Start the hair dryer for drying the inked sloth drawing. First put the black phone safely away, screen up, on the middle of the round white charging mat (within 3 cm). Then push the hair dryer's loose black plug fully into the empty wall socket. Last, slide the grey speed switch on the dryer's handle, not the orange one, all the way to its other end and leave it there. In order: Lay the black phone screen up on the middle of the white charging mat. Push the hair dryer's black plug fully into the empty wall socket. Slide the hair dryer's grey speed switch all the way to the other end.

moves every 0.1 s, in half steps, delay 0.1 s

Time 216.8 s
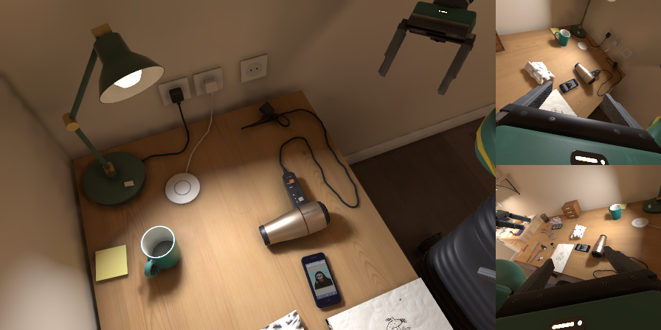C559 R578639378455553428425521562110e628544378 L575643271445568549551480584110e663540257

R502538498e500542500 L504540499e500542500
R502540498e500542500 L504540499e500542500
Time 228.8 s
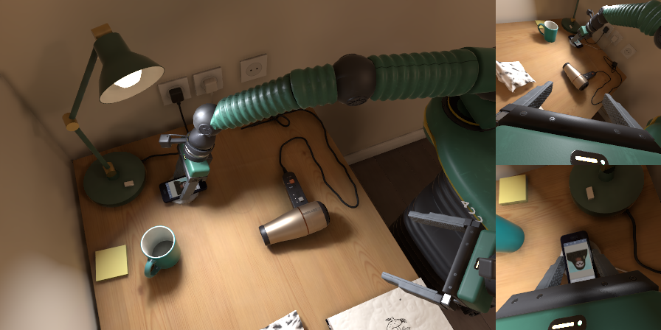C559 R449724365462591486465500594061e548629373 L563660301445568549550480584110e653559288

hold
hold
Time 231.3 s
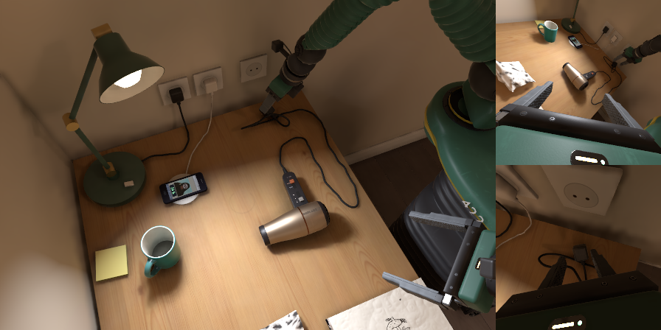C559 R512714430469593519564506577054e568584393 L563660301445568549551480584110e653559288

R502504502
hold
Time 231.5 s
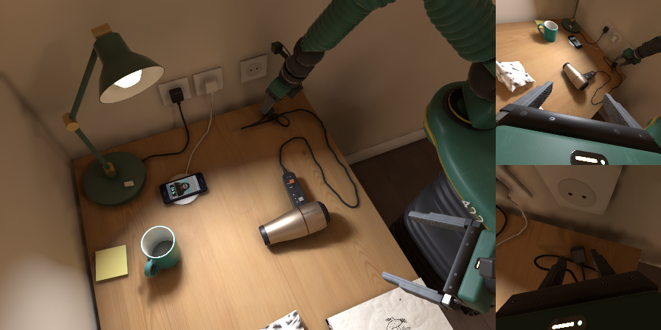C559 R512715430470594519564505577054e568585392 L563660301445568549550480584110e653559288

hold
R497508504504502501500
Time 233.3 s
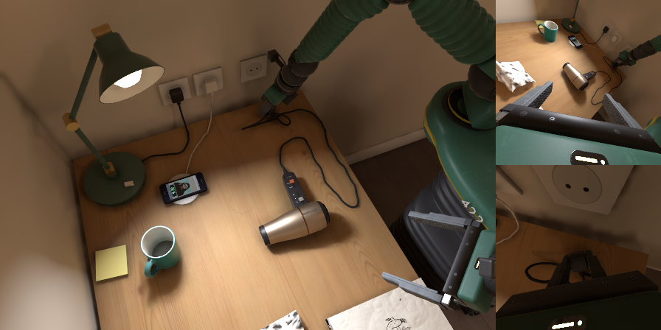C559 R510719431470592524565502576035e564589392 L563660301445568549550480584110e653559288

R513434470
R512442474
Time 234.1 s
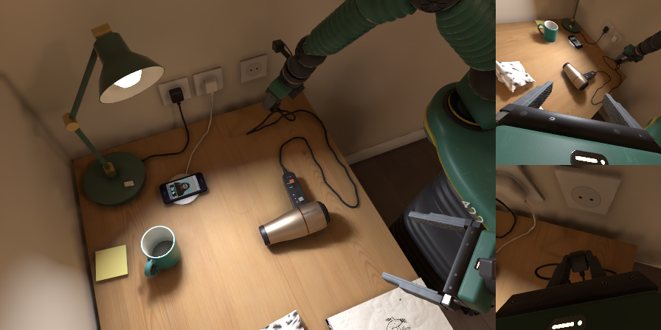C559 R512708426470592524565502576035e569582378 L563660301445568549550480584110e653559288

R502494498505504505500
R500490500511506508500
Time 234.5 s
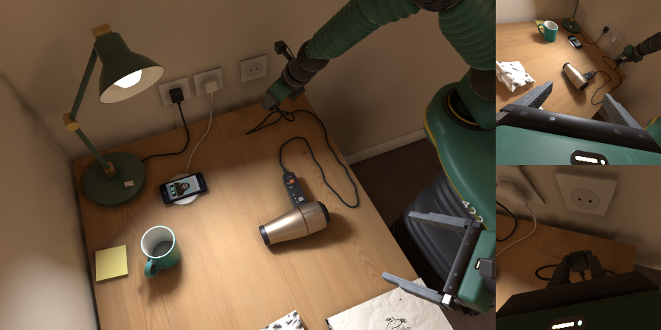C559 R512707426466589531568500573035e570581379 L563660301445568549551480584110e653559288

R500484502526514516500e504494515
R500482502528514516500e496504497
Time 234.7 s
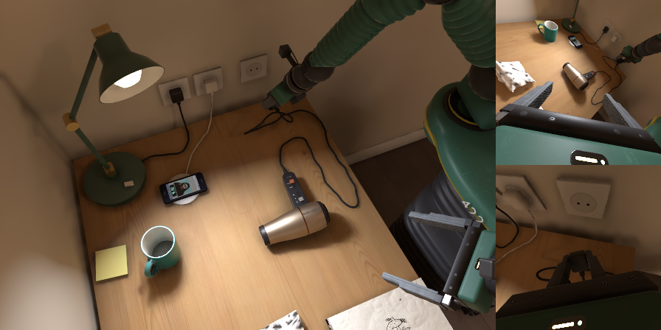C559 R512705426463583541572497570035e571580380 L563660301445568549551480584110e653559288

R498482502528512518500e489514482
R498482502527512520500
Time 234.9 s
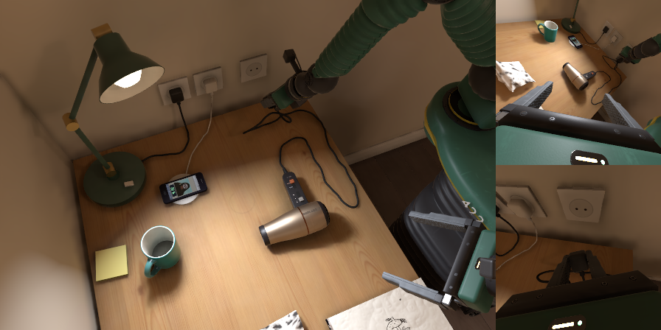C559 R511704427460576551575495566035e570581379 L563660301445568549550480584110e653560288

R498482502527514520500
R499482504530514519500
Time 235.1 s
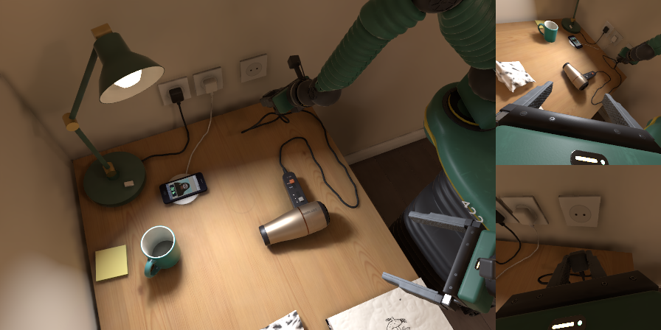C559 R511702427457567560579495561035e568584376 L563660301445568549550480584110e653560288

R499482504530514519500
R497480504530514519500
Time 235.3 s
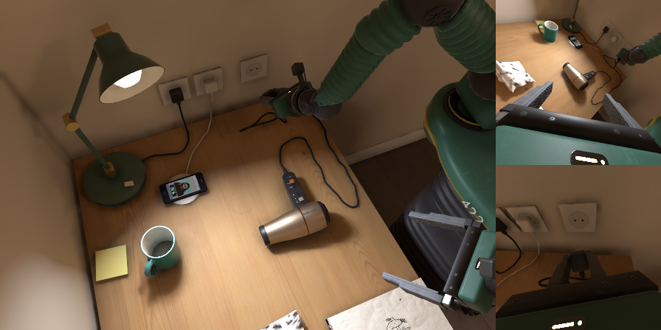C559 R511701428456558569582494557035e565588371 L563660301445568549550480584110e653560288

R497480506528514518500
R497480510528514518500
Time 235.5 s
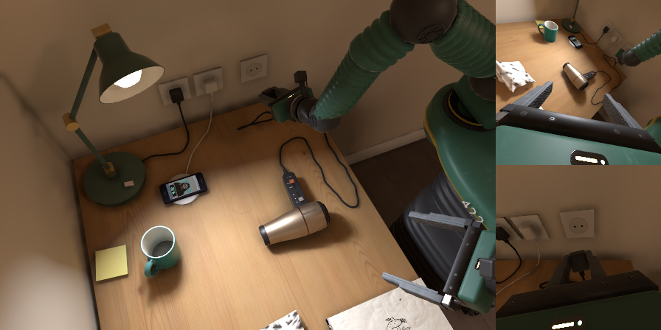C559 R510699428457547577585494552035e563592367 L563660301445568549550480584110e653560288

R496482512530514519500
R496482512530514519500e468560487
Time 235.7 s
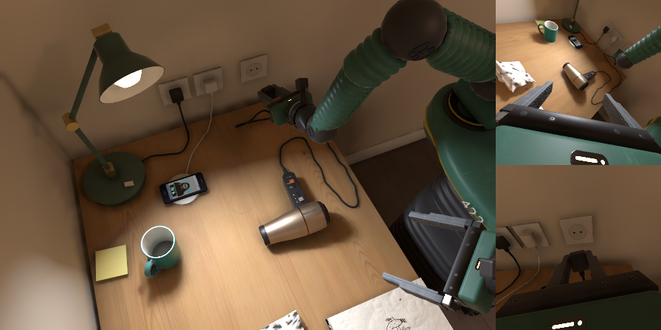C559 R509697429458536583588495546035e560598364 L563660301445568549550480584110e653560288

R496484514528512518500e464556525
R497486518528512518500e462556553
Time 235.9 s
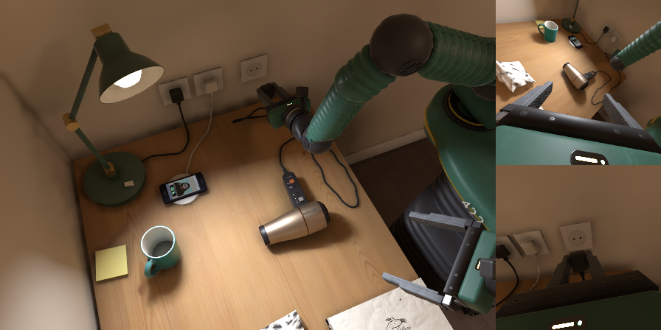C559 R509696430460527587590496543035e558601363 L563660301445568549551480584110e653559288

R494486525524510518500e468554550
R491486533518508513500e478546537
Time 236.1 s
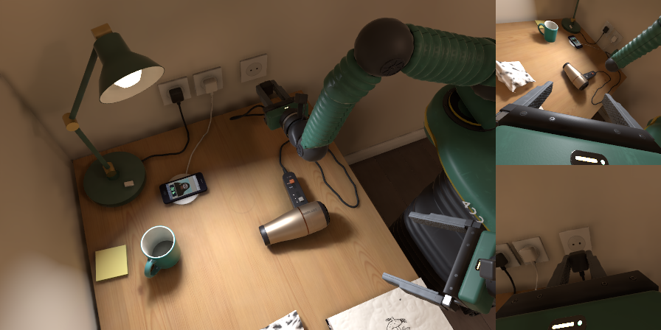C559 R509695432463517591592498538035e554606369 L563660301445568549551480584110e653559288

R488490537511504508500e488526526
R489494533
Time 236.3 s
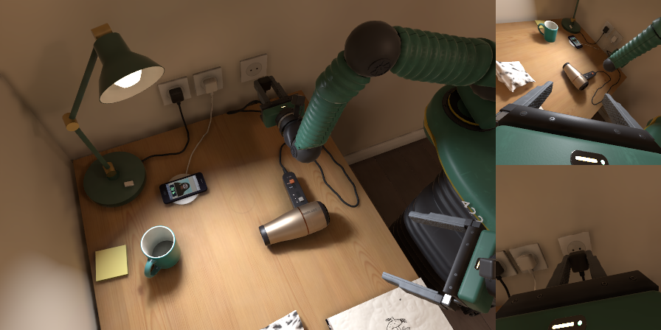C559 R507694436465510593594500535035e552611373 L563660301445568549550480584110e653560288

R493494519
R501496506500500500500
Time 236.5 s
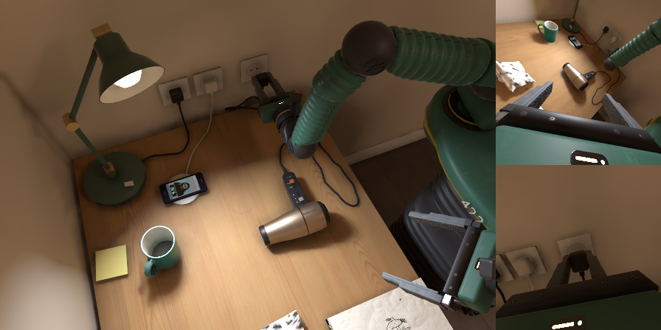C559 R506694439465508593594500535035e551613375 L563660301445568549550480584110e653559288

hold
hold
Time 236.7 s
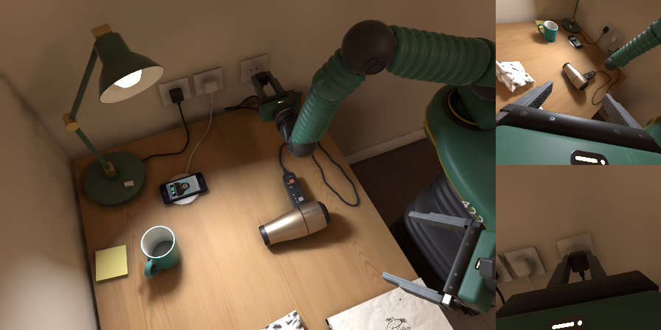C559 R506694440465509593594500535035e551613375 L563660301445568549550480584110e653560288

hold
R500496500
R497496504
R495498505502500500500
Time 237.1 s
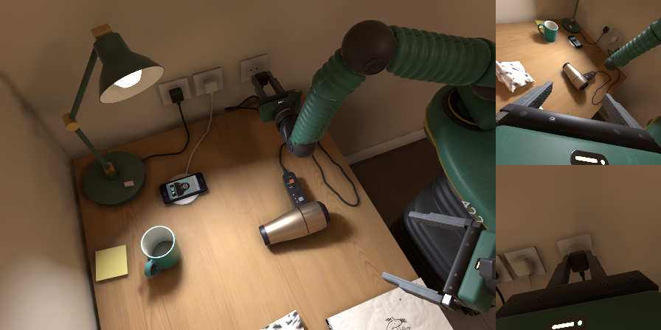C559 R505694440465509593594500535035e551613376 L563660301445568549551480584110e653560288

R495498507
R495498507
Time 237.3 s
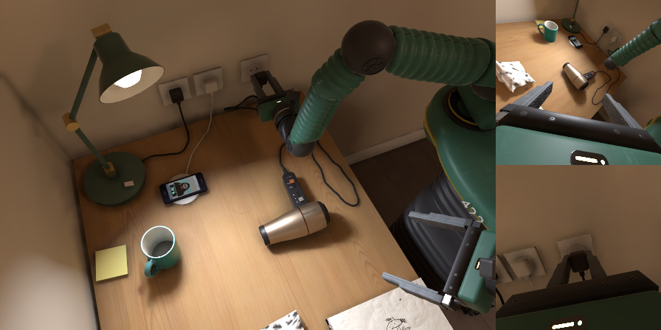C559 R505695441465508593594500535035e550614376 L563660301445568549551480584110e653560288

R497496510
R497496510
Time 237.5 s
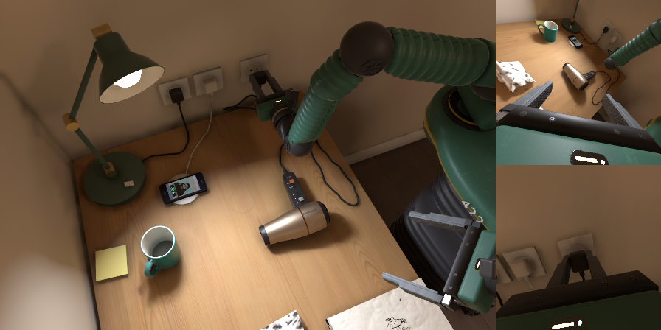C559 R504695442465508593594500535035e550614377 L563660301445568549550480584110e653560288

R497496510
R498496510
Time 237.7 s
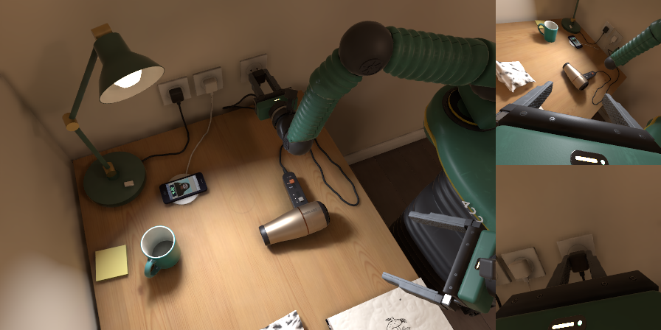C559 R503695443465508593594500535035e550614377 L563660301445568549551480584110e653560288

R498496510
R498496510
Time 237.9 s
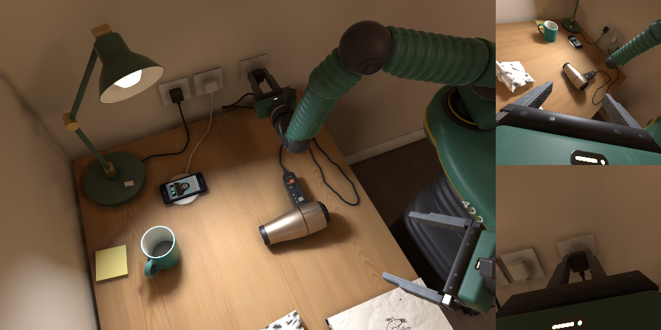C559 R503695444465508593594500535035e550614377 L563660301445568549551480584110e653560288

R498494510
R498494514
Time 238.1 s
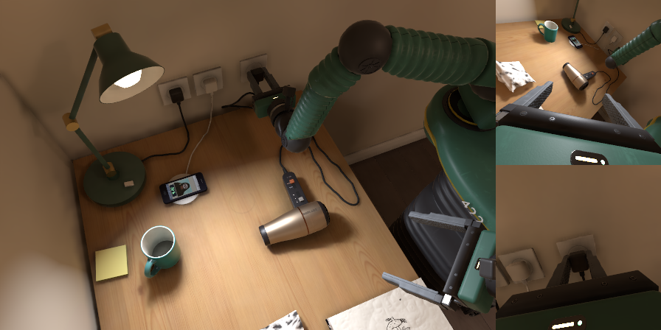C559 R502695444465508593593500535035e550614378 L563660301445568549550480584110e653560288

R498496516502500502500
R495496519
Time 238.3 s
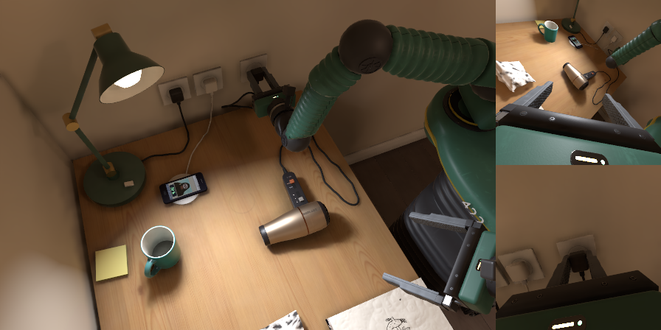C559 R502695445465509593593500536035e550615379 L564660301445567549550480584110e653560288

R495496517
R495494517
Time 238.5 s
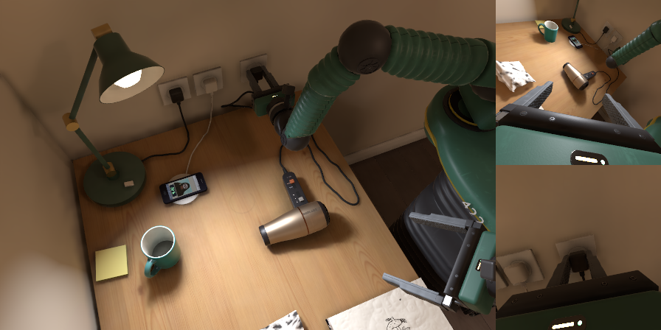C559 R502695446465508593593500536035e550615379 L564660301445568549551480584110e653560288

R495496521
R494496525
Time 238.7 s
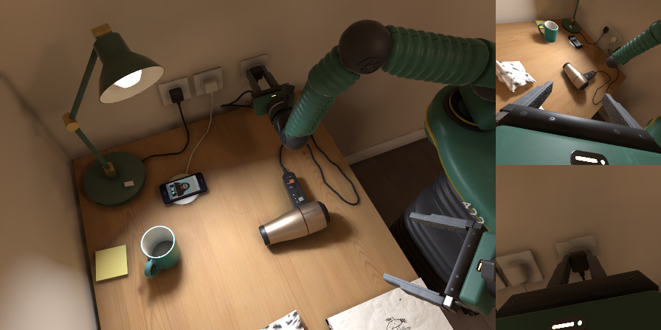C559 R502695446465508593593500536035e550615379 L564660300445567550551479584110e653560288

R492496529
R491496533
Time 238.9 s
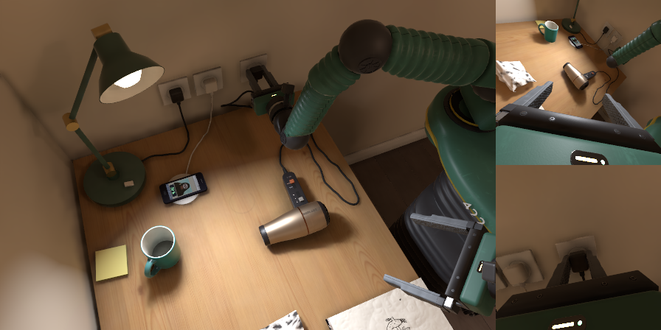C559 R502695447464508593593500536035e550615380 L564660300445567550551479584110e653560288

R488496537
R491496535
